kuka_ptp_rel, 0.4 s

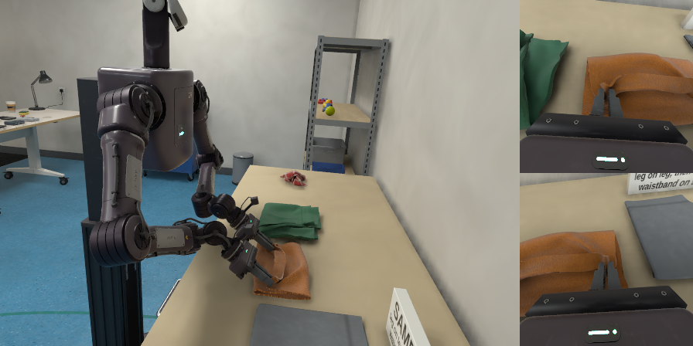R joints 18 42 -89 109 60 -50 36, 424 -123 830, 80 -1 -60, -1 -100 1, 4. L joints 8 31 -81 106 67 -46 21, 405 72 830, 79 0 -61, 0 -100 0, 7. Torso joints 795. Base. Camera 477 -1002 1417, -11 95 -29, 99 13 6

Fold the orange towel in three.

R: PTP_REL {A1 -0.09, A2 0.17, A3 -0.05, A4 0.09, A5 0.21, A6 0.34, A7 0.06}
R: GRIP(19.4)
L: PTP_REL {A1 0.09, A2 0.14, A3 0.13, A4 0.14, A5 -0.13, A6 -0.10, A7 0.02}
L: GRIP(4.1)
